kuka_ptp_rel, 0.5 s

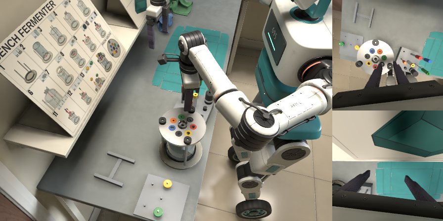R joints 103 37 -97 76 -80 94 -118, 550 -240 232, 0 0 -100, -39 -92 0, 128. L joints 100 39 -87 104 -79 97 -108, 437 153 239, 0 -1 -100, 10 -100 1, 40. Torso joints 387. Base. Camera 501 791 973, 1 -63 -77, -100 -2 0

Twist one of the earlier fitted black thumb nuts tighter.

L: PTP_REL {A1 0.57, A2 -0.17, A3 -1.28, A4 -3.63, A5 -0.24, A6 0.02, A7 30.37}
